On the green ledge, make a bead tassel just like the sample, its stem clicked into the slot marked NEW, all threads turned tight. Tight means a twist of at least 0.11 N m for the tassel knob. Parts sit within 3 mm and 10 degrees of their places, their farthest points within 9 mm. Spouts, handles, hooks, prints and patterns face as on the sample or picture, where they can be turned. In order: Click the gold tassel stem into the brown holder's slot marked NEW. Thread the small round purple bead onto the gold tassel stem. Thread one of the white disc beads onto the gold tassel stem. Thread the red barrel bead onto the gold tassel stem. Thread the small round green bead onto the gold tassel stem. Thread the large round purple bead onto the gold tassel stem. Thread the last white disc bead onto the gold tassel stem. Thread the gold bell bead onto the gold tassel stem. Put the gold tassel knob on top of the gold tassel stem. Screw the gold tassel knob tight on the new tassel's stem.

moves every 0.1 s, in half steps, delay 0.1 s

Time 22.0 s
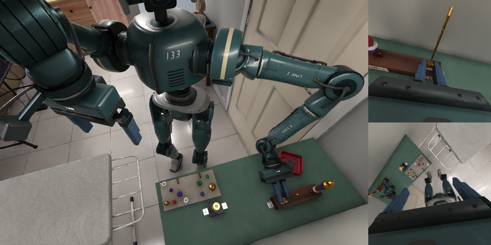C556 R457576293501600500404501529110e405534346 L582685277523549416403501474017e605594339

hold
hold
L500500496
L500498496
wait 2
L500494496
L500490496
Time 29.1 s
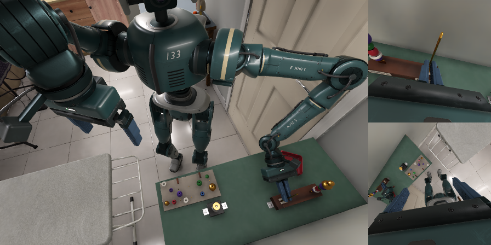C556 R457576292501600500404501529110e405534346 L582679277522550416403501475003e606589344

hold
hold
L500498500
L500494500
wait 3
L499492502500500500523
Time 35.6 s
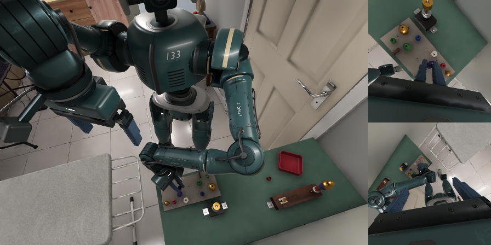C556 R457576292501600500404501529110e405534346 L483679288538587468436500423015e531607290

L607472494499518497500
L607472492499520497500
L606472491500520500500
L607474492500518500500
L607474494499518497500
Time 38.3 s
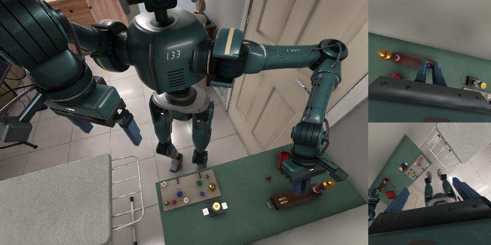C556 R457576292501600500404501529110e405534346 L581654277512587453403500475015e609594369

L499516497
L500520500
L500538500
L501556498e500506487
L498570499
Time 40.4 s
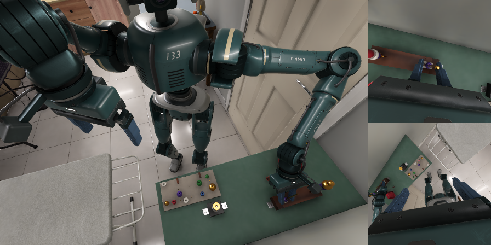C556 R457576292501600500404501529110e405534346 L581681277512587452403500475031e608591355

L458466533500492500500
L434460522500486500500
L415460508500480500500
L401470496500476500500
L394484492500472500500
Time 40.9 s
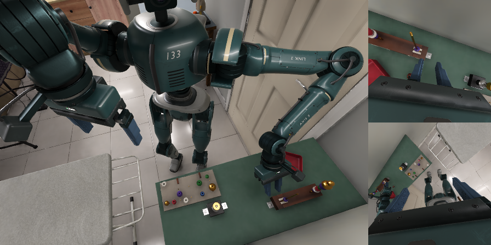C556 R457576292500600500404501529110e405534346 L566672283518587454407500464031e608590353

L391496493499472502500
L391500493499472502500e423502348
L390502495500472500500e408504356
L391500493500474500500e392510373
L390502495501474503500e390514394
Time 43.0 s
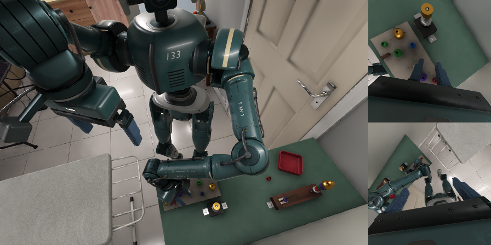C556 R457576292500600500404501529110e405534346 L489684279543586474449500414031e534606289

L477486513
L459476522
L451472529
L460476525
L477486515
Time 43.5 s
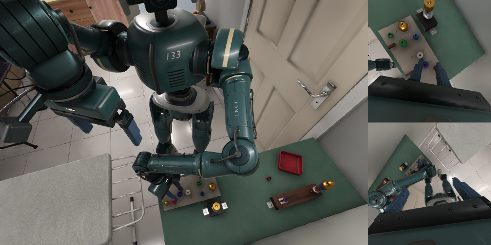C556 R457576292501600500404501529110e405534346 L480678284543586474449500414031e528606289

L490494506
hold
hold
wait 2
L513508500
L529516501
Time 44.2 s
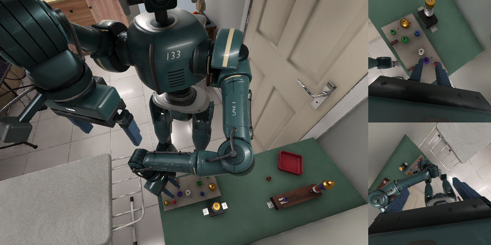C556 R457576292501600500404501529110e405534346 L479677285543586474449500414031e525606290

L548524502
L558528505e549502501
L550522503e540498500
L530514502
L513506500
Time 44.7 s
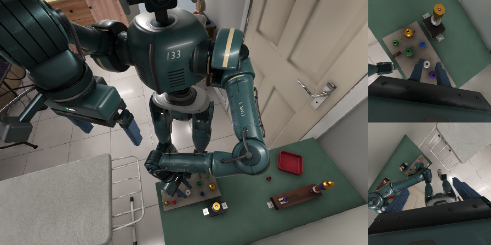C556 R457576292500600500404501529110e405534346 L490683286543587474449500414031e535607290

hold
hold
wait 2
L497508501503500499500
L497518501
L499528502
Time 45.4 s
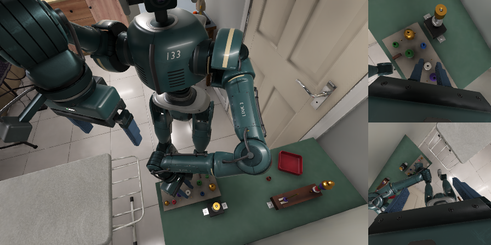C556 R457576292501600500404501529110e405534346 L491685286543587475449501414031e536607290

L501532503
L500526500
L498516499
L500508500
hold
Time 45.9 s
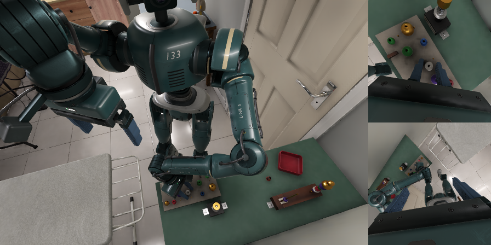C556 R457576292500600500404501529110e405534346 L491691287544587475449501414031e534611291

hold
hold
L500500500501500498469
hold
hold
hold
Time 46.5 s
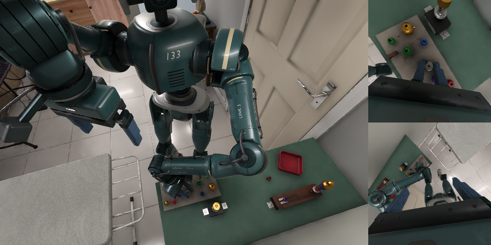C556 R457576292501600500404501529110e405534346 L491691287544586476449502414021e534611291

L500492500
L500478500
L510460498499504502500
L532446499500508500500
L560444497500514500500
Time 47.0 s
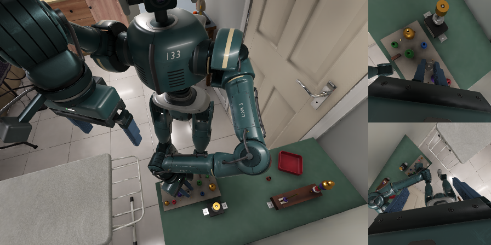C556 R457576292501600500404501529110e405534346 L493685286543587475447501415021e536609290

L583454496500520500500
L597464496498524499500e605454518
L601468496498526499500e608454531
L599468495499526497500e610460543
L599468495499526497500e614464559
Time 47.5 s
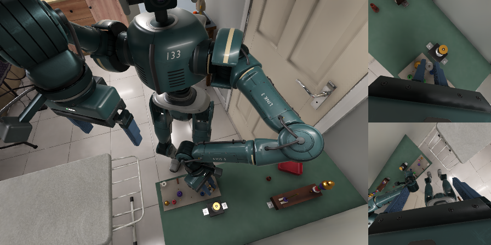C556 R457576292501600500404501529110e405534346 L516674285537587466431501427021e561597293

L601468496500524500500e619468579
L603468497500524500500e622470599
L601468496499524497500e613484617
L600468498499526497500e607502645
L602468499501526498500
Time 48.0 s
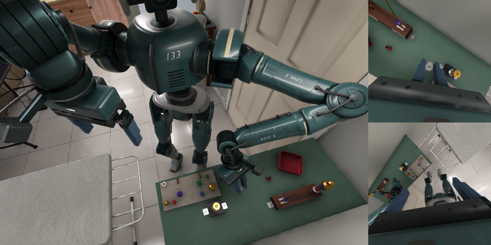C556 R457576292501600500404501529110e405534346 L540666284529587459418500443021e592589316

L605468498500524500500
L603466497498524499500
L602466499499526497500
L595472495501524498500
L585478488501520498500e501504586
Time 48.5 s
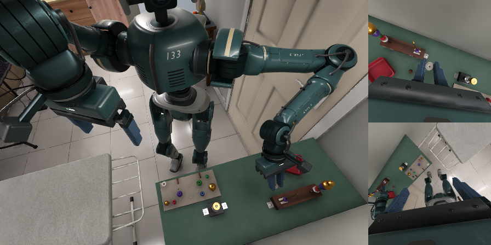C556 R457576292501600500404501529110e405534346 L568657284517587453406500466021e609592359

L565484484501514498500e498508548
L541490485500508500500e498502521
L521496490500504500500e500500509
Le501498503
hold
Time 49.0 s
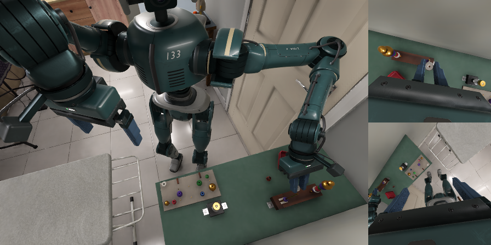C556 R457576292500600500404501529110e405533346 L580654280512587452403500475021e609593372

L500500500
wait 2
L504502488
L507506479502502501500
L505510478
L503510486
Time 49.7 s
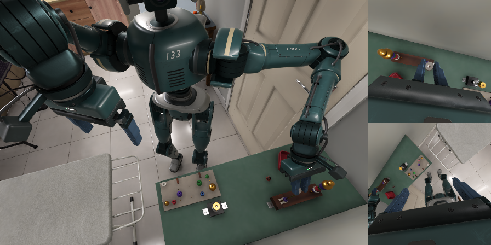C556 R457576292501600500404501529110e404533346 L581654278512587452403500475021e609592370

L501512494
L501516498
L500528500
L500542500
L500560500e499502479
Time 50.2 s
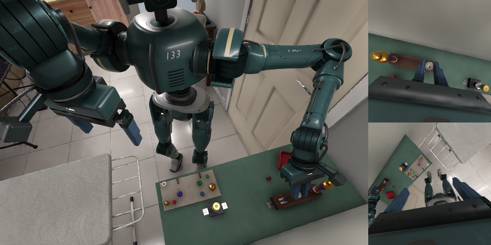C556 R457576292501600500404501529110e404533346 L582659276512587452403500475021e609592366

L501572498e499508472
L499570497
L498558499
L499540497e499490470
L499524497e498490477
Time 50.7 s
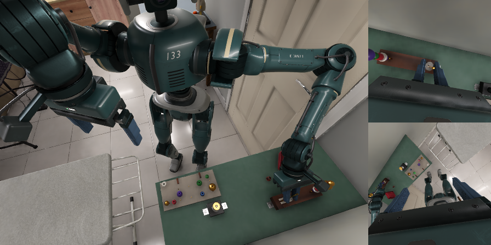C556 R457576292501600500404501529110e405534346 L582674276512587452403500475021e609592359

L499510497
hold
hold
L499502497500500500510
L499502497500500500508
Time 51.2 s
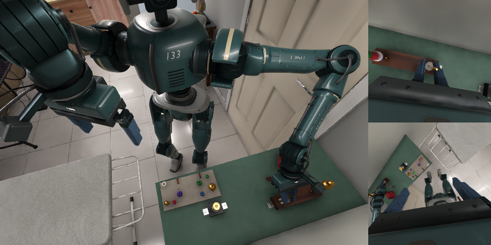C556 R457576293500600500404501529110e405534346 L582679276512587453403500475021e609591356

L500500500
hold
L498496508
L496490521
L483482529500504500500
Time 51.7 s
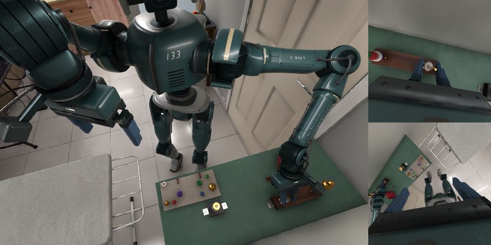C556 R457576292501600500404501529110e405534346 L581678277512587453403500475029e609591357

L458474533500512500500
L430472522500520500500
L407472506500530500500
L393480494500536500500e494506454
L390490491500536500500
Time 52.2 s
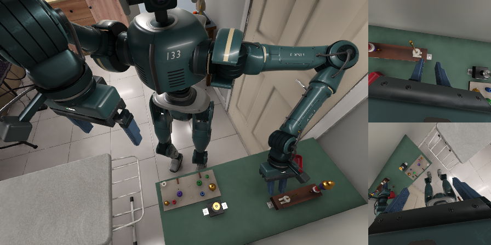C556 R457576292501600500404501529110e405534346 L568672283505587451401500489029e609590359

L387496492500536500500
L386500493500536500500
L387500492500536500500
L386500493500538500500
L388500494500538500500e456502406
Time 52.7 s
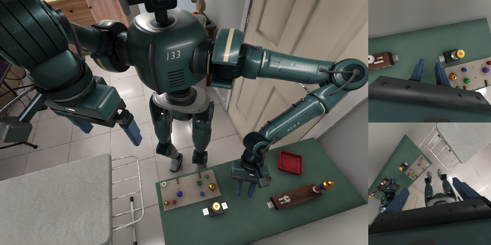C556 R457576292500600500404501529110e405534346 L538671280489587452403500523029e604591338

L388500494499538502500e448500408
L389500492499536502500e445494411
L387500496500536500500e437498413
L388498494500536500500e427502420
L388500494500538500500e423502427
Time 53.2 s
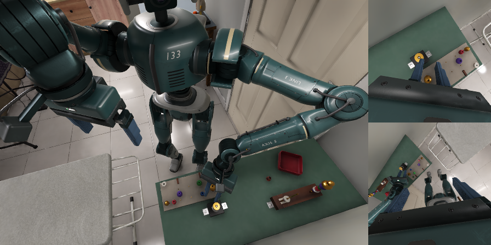C556 R457576292500600500404501529110e405534346 L508671279474587458416500554029e590591314

L394510497499536502500e421502435
L403524497499532502500
L416540497502528501500
L432550497502522501500
L454548499499516502500
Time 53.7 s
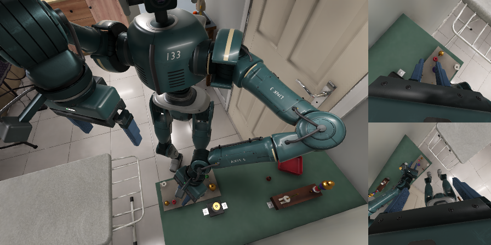C556 R457576292500600500404501529110e405534346 L482676278462587468436500577029e569593297

L473532500499510502500
L487516500
L495506502500502500500
hold
hold
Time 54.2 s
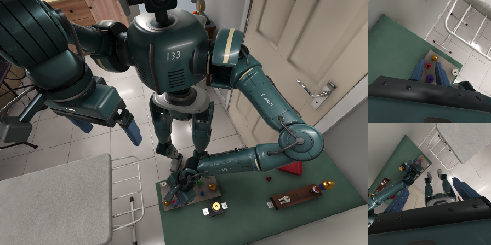C556 R457576292500600500404501529110e405534346 L474683278459587472443500582029e561597294

hold
L501500498
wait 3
L502508501501500498497
L502518501
L500528500
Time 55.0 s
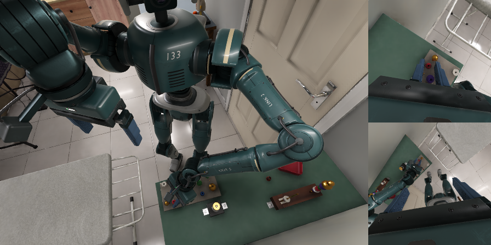C556 R457576292501600500404501529110e405534346 L475684278459587472443500582026e561597294

L500532500
L500526500
L499516502
L500508500
hold
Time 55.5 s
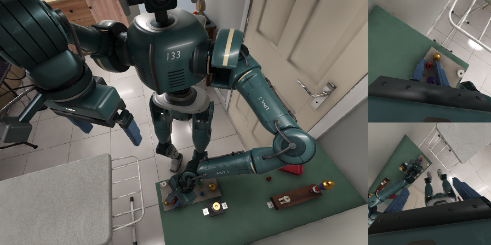C556 R457576292501600500404501529110e405534346 L475690278459587472443500583026e560601294

hold
hold
L500500500503500499474
hold
L500500500500500500500
hold
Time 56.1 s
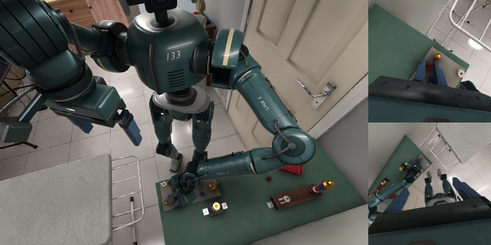C556 R457576292501600500404501529110e405534346 L475691277460587473443499582016e559601294

hold
hold
L500492500
L500478500
L511462501500496500500
L533448501500488500500
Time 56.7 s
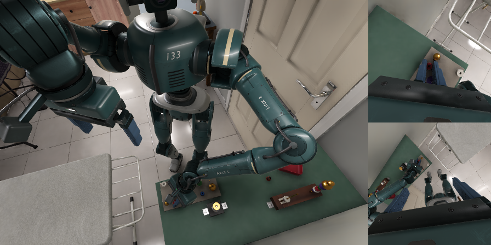C556 R457576292501600500404501529110e405534346 L475689278460587473443500582015e560600294

L560444502500480500500
L586456504500472500500
L602468503500466500500
L606472503500464500500
L606472503500464500500
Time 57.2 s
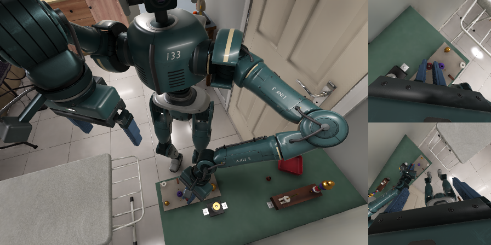C556 R457576292501600500404501529110e405534346 L492677278466587465428500569015e577594302

L606474503498464499500
L606474503498464499500
L605472505500466500500
L605472505500466500500
L607472506500464500500
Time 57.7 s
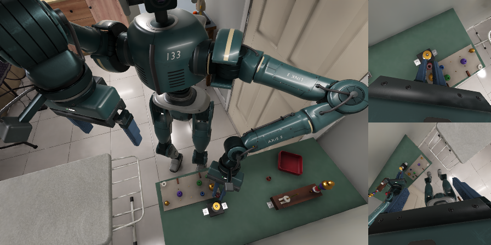C556 R457576292501600500404501529110e405534346 L520669279479587455409500542015e597591324

L607472506500464500500
L607470506500464500500
L609472507499464497500
L608472508499464497500e514504595
L608472508500464500500e507510591
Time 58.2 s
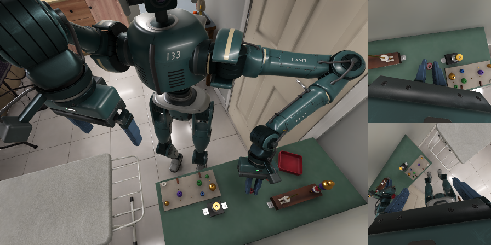C556 R457576292501600500404501529110e405534346 L548661281494587450401500511015e608591352

L606472508500464500500e503510582
L600474502500468500500e497508562
L587478493500474500500e499504542
L568484490501480498500
L543492491501486498500
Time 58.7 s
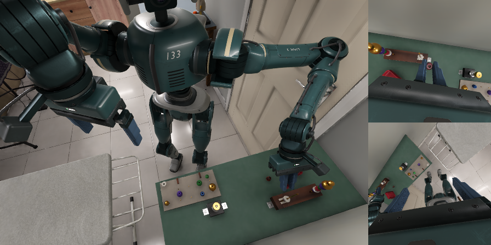C556 R457576292501600500404501529110e405534346 L573655282508587451401499483015e609593371

L520496492
L507500495498498499500
L501500498
hold
hold
